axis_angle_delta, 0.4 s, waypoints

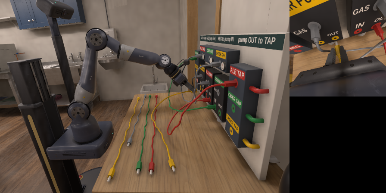R 664 94 115, 69 -2 -73, -3 -100 0, 17. Base. Camera 490 -758 404, -10 94 -34, 99 7 -10

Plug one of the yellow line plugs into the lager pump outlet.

position: 2.3 -0.1 -0.2; rotation: 0.74 0.67 -0.01 0.7; gripper: 0.0
base: 0.0 0.0 0.0
